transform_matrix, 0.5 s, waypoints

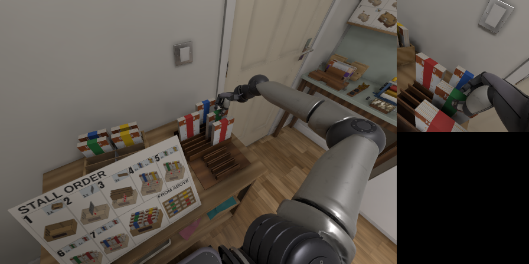R 535 -362 188, -1 40 -92, 100 2 0, 7, tips 13 25 104, 13 52 105, 5 36 59, -8 34 52. Base. Head -29 49. Camera 120 -41 648, 58 -31 -75, -48 -88 0
matrix: -0.020 1.000 -0.011 0.535 0.918 0.023 0.395 -0.362 0.395 -0.002 -0.919 0.188; gripper: 0.007; thumb: 0.013 0.025 0.104; index: 0.013 0.052 0.105; middle: 0.005 0.036 0.059; ring: -0.008 0.034 0.052
base: 0.000 0.000 0.000
head: -0.500 0.849

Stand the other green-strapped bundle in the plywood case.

matrix: -0.013 1.000 -0.003 0.535 0.917 0.013 0.398 -0.337 0.398 0.002 -0.917 0.246; gripper: 0.000; thumb: 0.015 0.040 0.099; index: 0.015 0.039 0.100; middle: 0.005 0.037 0.055; ring: -0.008 0.034 0.049
